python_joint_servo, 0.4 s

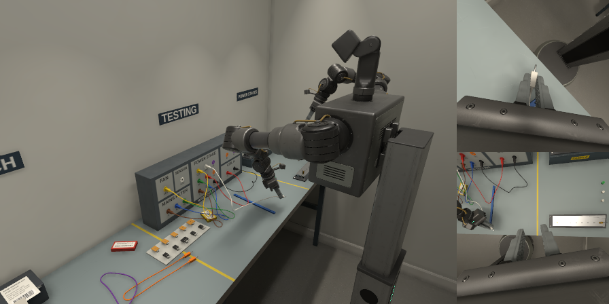R joints 125 76 -101 132 -79 10 130, 435 -396 410, 38 20 -91, 34 -94 -7, 30. L joints 79 -4 -119 80 -43 18 39, 390 -82 83, -37 -32 -87, -68 74 2, 11. Torso joints 916. Base. Camera -231 964 807, 64 -68 -37, -73 -68 -2
right.servo_j([2.189, 1.324, -1.763, 2.305, -1.387, 0.167, 2.275])
right.gripper.move(0.030)
left.servo_j([1.377, -0.066, -2.072, 1.388, -0.759, 0.314, 0.684])
left.gripper.move(0.011)
torso.move(0.916)
base.move(0.000, 0.000, 0.000)

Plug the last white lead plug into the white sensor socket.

right.servo_j([2.190, 1.324, -1.762, 2.305, -1.388, 0.168, 2.275])
left.servo_j([1.483, 0.135, -1.909, 1.641, -0.838, 0.200, 1.028])
left.gripper.move(0.000)
